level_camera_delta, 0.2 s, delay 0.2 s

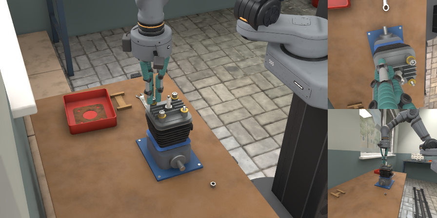R -31 656 914, 0 100 0, 58 0 82, 12. Base. Camera 852, 0 61 80, 100 0 0

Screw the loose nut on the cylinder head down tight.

R500500501501598500488
